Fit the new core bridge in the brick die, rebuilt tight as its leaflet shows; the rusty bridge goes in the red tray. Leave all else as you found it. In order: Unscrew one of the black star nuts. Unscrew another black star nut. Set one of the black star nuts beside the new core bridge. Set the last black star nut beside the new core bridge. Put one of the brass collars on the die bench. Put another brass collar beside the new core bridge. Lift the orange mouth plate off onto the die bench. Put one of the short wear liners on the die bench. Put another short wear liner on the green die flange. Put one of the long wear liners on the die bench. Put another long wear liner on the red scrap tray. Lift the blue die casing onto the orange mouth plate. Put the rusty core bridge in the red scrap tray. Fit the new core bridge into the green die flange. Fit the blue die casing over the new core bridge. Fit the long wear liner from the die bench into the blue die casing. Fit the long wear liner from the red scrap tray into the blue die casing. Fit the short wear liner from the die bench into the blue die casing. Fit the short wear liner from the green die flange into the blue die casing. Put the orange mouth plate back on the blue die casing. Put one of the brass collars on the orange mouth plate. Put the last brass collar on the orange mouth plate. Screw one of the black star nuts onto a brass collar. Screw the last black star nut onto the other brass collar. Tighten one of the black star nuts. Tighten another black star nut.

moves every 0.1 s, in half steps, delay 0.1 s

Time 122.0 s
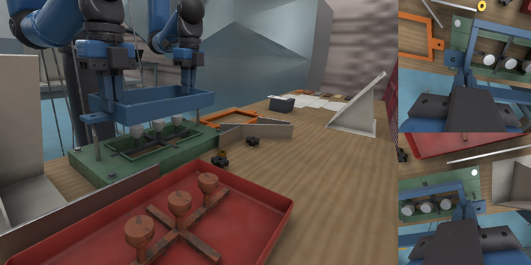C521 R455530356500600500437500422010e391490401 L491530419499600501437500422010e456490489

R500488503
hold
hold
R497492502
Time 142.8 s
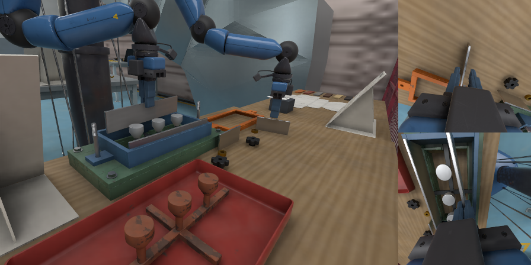C521 R464536395500600500414500552006e385489398 L575553445500600500459500409024e501477471

R500510503
R500524503500502500500
R491522509500508500500
R483512514500514500500
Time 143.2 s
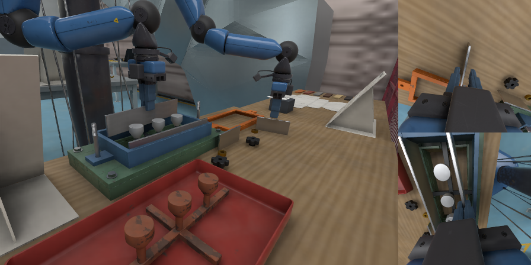C521 R464540396500600500415500553006e384489397 L575553445500600500459500409024e501477471

R480508517500518500500
R482510515499516498500
R488514511499510498500
R495514503
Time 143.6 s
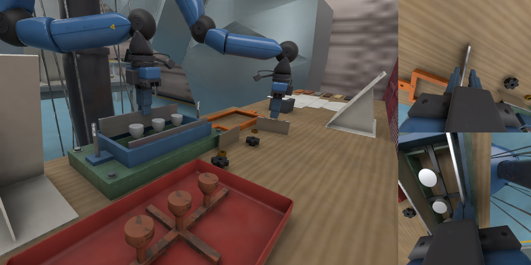C521 R460544399500600499422501563006e380489397 L575553445500600500459500409024e501477471

R500512500
R500512500501500502500
R500508500
R500504500
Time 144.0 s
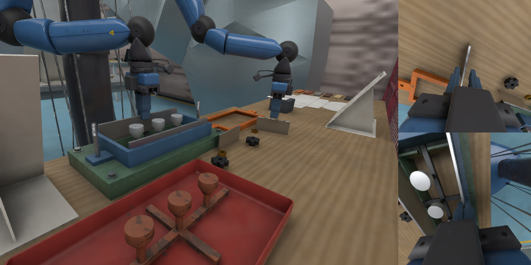C521 R460548399500600500423500563006e380489397 L575553445500600500459500409024e501477471

hold
hold
R500502500500500500518
hold
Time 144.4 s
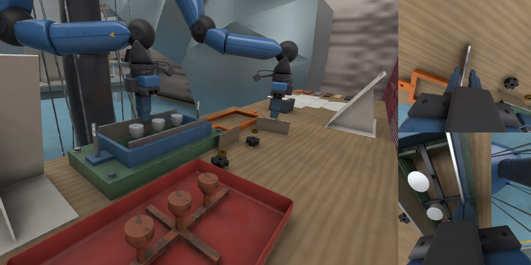C521 R460548399500600500423500563006e381489397 L575553445500600500459500409024e501477471

hold
hold
hold
R498498501
